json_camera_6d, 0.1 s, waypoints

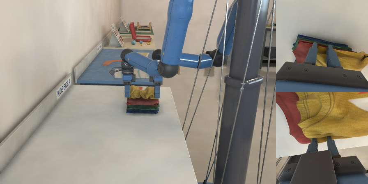R 108 15 1637, -2 95 32, 0 -32 95, 30. L -60 12 1636, -1 95 31, 0 -31 95, 29. Base. Camera 605, 2 -95 -31
{"right": {"position": [0.108, 0.015, 1.637], "rotation": [-1.000, -0.022, -0.003, 0.004, -0.319, 0.948], "gripper": 0.030}, "left": {"position": [-0.060, 0.012, 1.636], "rotation": [-1.000, -0.016, 0.000, 0.005, -0.314, 0.949], "gripper": 0.029}, "base": [0.000, 0.000, 0.000]}

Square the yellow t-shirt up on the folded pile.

{"right": {"position": [0.108, 0.018, 1.635], "rotation": [-1.000, -0.017, -0.002, 0.003, -0.318, 0.948], "gripper": 0.030}, "left": {"position": [-0.061, 0.017, 1.633], "rotation": [-1.000, -0.003, 0.003, 0.004, -0.311, 0.950], "gripper": 0.029}, "base": [0.000, 0.000, 0.000]}
